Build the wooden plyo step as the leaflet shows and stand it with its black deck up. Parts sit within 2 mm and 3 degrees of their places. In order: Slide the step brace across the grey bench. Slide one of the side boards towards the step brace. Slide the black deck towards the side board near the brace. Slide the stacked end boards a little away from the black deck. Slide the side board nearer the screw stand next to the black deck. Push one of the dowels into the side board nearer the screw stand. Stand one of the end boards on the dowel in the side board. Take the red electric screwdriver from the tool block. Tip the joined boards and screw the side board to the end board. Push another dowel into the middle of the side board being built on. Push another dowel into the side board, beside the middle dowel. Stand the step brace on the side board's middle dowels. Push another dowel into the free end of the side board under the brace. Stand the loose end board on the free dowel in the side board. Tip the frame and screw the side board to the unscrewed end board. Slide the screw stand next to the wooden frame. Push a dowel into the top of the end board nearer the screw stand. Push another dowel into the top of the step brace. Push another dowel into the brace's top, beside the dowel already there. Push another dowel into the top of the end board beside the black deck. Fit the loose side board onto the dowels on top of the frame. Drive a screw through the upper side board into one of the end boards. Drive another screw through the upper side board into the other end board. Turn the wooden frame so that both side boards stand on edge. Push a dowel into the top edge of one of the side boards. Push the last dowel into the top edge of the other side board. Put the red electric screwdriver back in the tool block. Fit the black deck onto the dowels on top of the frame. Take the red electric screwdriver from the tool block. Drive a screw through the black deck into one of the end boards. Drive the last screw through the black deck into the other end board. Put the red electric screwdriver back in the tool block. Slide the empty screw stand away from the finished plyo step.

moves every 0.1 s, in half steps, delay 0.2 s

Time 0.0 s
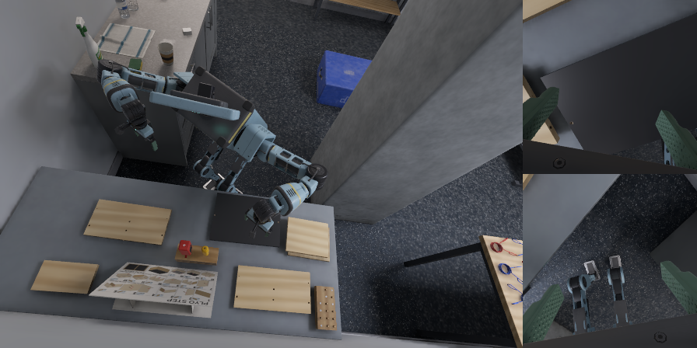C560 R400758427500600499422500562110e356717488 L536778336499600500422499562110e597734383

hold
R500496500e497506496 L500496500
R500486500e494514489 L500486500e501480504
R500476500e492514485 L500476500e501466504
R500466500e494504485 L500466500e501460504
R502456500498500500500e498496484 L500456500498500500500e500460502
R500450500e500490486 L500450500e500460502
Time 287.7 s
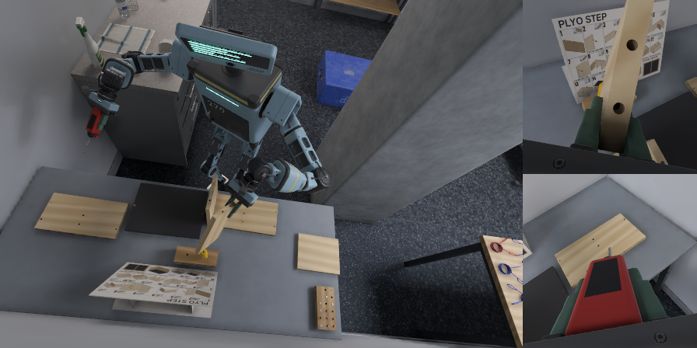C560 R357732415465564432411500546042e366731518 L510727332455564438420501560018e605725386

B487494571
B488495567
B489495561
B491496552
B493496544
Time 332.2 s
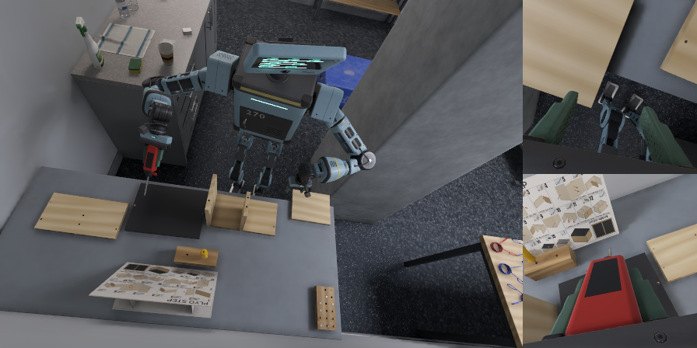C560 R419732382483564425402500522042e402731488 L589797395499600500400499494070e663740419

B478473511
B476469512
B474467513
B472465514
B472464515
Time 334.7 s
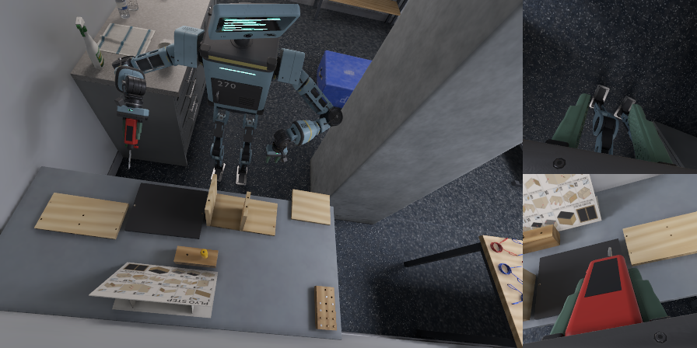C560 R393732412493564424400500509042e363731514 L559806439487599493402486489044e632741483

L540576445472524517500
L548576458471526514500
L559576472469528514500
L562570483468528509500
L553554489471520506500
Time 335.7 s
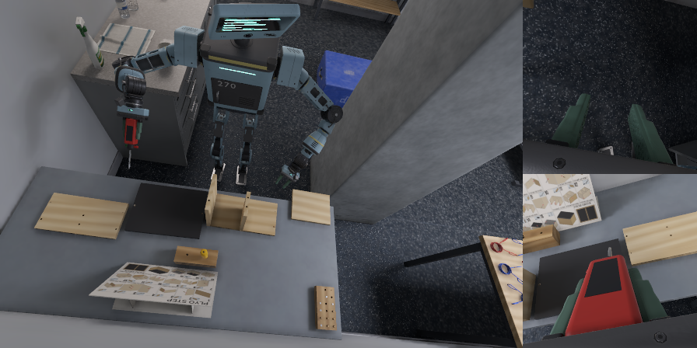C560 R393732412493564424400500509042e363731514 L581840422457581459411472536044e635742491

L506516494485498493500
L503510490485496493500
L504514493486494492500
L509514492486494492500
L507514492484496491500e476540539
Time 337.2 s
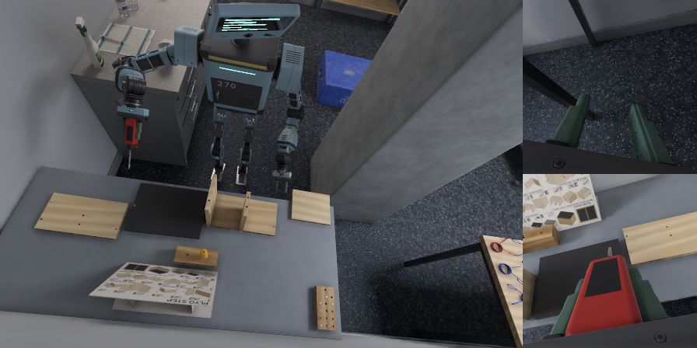C560 R393732412493564424400500509042e363731514 L586851418518565426414547520044e585783528

L504454493493482446500
L504446493493480446500
L506440494494478444500
L503436490495478446500
L500432487497476447500
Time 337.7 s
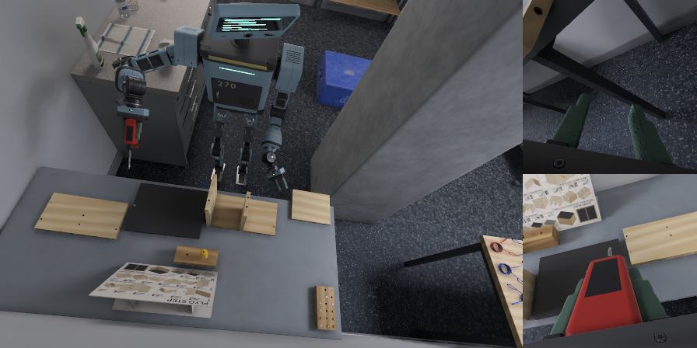C560 R393732412493564424400500509042e363731514 L588840418559541430447585505044e565786524

L497432482499476448500
L492434479503478449500
L499446477504482459500
L518472476503490478500
L527490481
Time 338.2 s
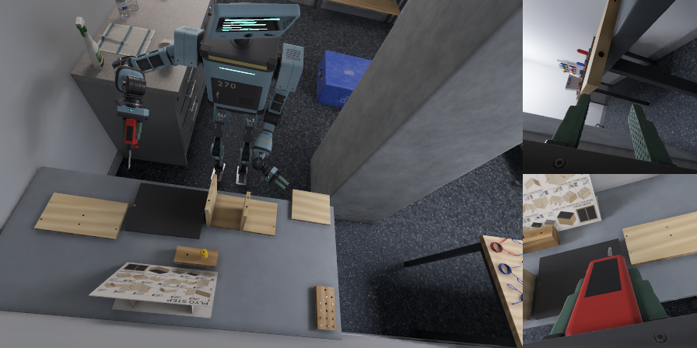C560 R393732412493564424400500509042e363731514 L588822414584505446493600499044e558785509

hold
L502500499500500500500
hold
hold
L516500490
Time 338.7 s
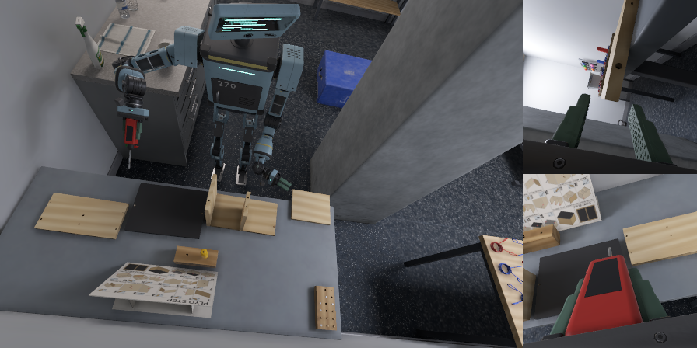C560 R393732412493564424400500509042e363731514 L591820411586500448500600500044e559785506

L531502480
L541502475
L546500472
L547498470
L548500473502500501500
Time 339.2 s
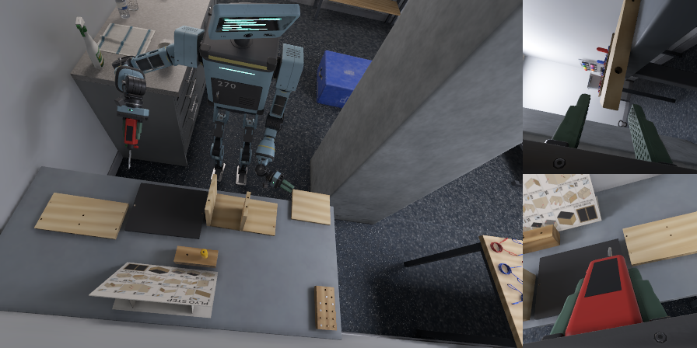C560 R393732412493564424400500509042e363731514 L598820406586500448500600500044e563785501

L544500474
L539500476
L531500482
L522500488
L512500493
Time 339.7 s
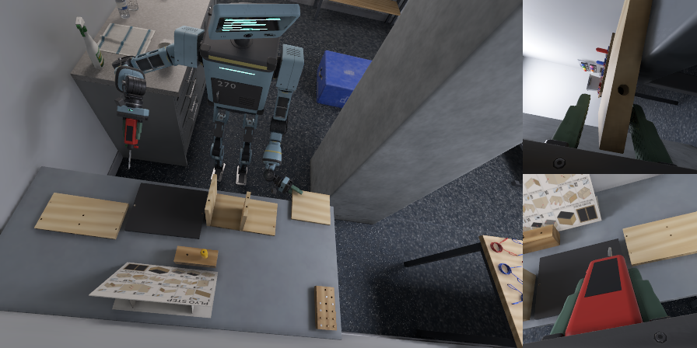C560 R393732412493564424400500509042e363731514 L610820399586500448500600500044e569783494

hold
hold
hold
hold
L500500500500500500460
L500500500500500500460
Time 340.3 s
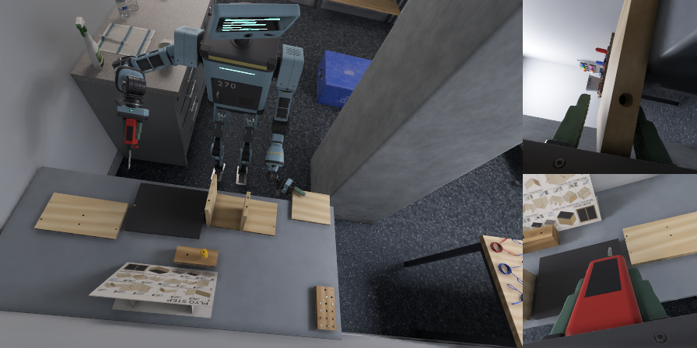C560 R393732412493564424400500509042e363731514 L612820398585500448500600500044e570783493

L500500500500500500461
hold
hold
hold
L500494500
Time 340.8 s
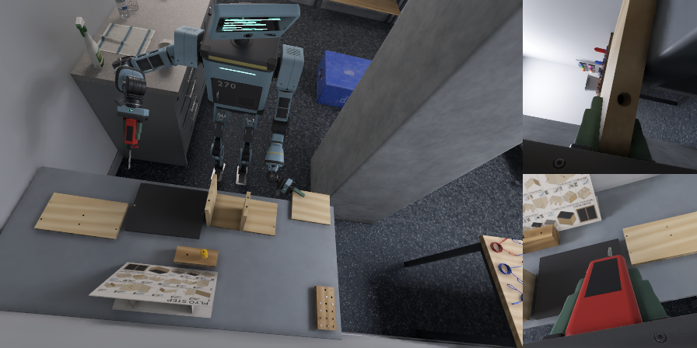C560 R393732412493564424400500509042e363731514 L612820398585501448499600501018e570783493

L500486500
L500474500
L499458502
L498448501495500496500
L498452501
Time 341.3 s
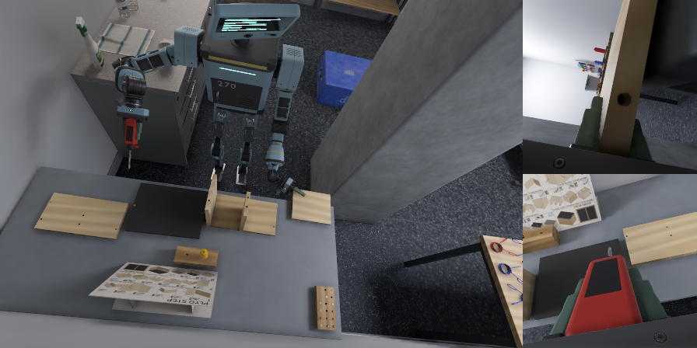C560 R393732412493564424400500509042e363731514 L612815397585502448499600502018e570784496

L500462500
L500476500
hold
L499498502
hold
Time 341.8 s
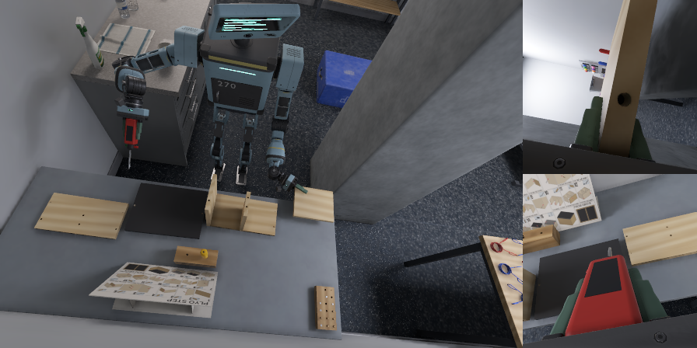C560 R393732412493564424400500509042e363731514 L612808397585501448499600501018e570784499

hold
hold
hold
L502496501
L502496501497500497500
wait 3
L500484500507508498500
L501472498515516498500
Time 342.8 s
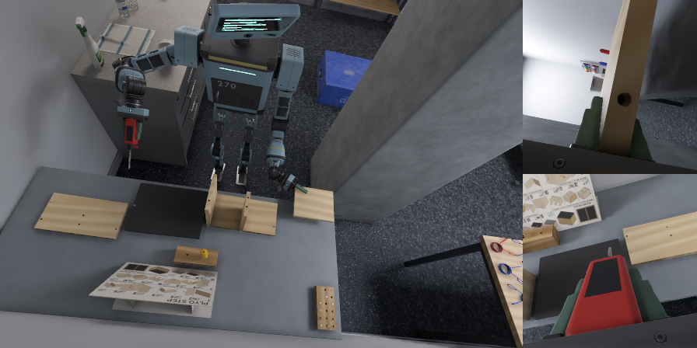C560 R393732412493564424400500509042e363731514 L612807397585500448500600500018e570784499

L501464498519520499500
L501460498521522498500
L501458498522524496500
L502460499520524496500
L502462499521524498500
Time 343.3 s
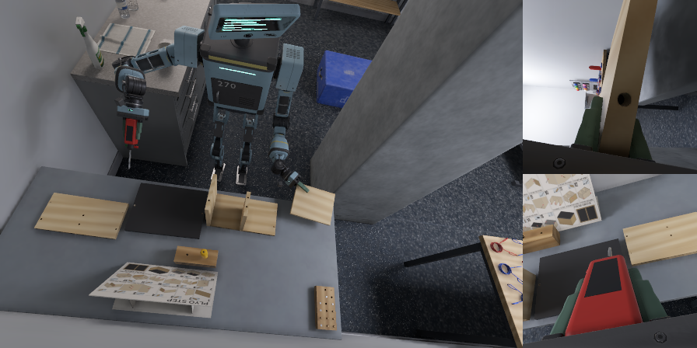C560 R393732412493564424400500509042e363731514 L612801397576511436500599517018e572785508

L502462499521522498500
L502464499520522498500
L501466498521524498500
L502468501521524498500
L502468501521524498500
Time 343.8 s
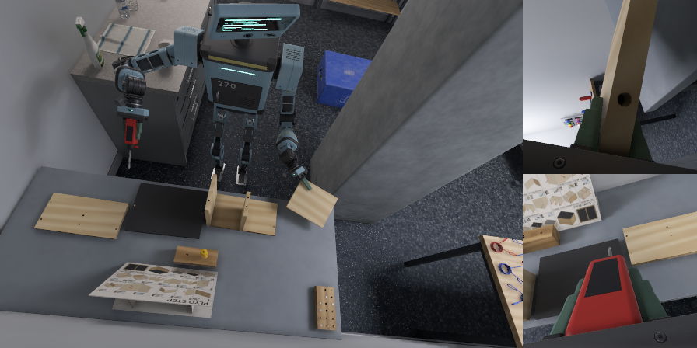C560 R393732412493564424400500509042e363731514 L612790396557530424508591541018e588783514

L502470501521522498500
L502470501521522498500
L502472501521524500500
L504472501521524500500e562462483
L504474501521522498500e554462481
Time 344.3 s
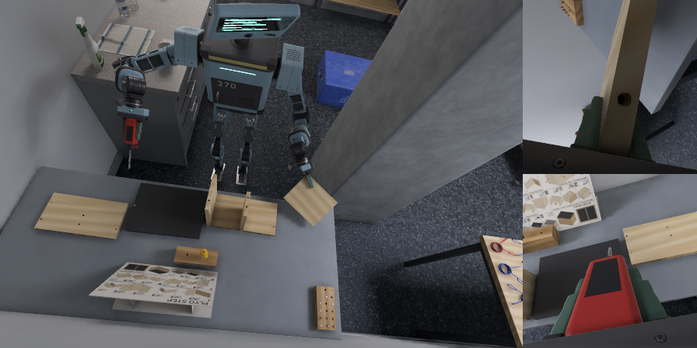C560 R393732412493564424400500509042e363731514 L612783396538550422520578559018e610773511

L503474503521522498500e553458478
L503472503521524500500e550454480
L503476505521524500500
L503476505521522500500
L503476505523522501500
